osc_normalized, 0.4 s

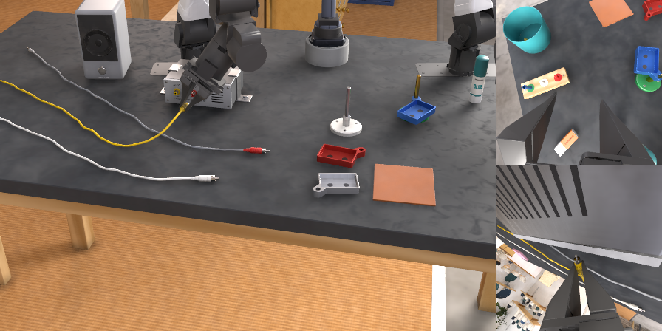R 309 -292 37, 21 -59 -78, 24 80 -54, 10. L 320 330 97, 51 -23 -83, -65 -73 -20, 75. Camera 1470 -117 650, -84 -4 -54, -4 100 -1

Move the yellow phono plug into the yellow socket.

[-0.145, -0.191, -0.015, -0.003, 0.246, -0.037, 1.00, 0.000, 0.000, 0.000, 0.000, 0.000, 0.000, -1.00]
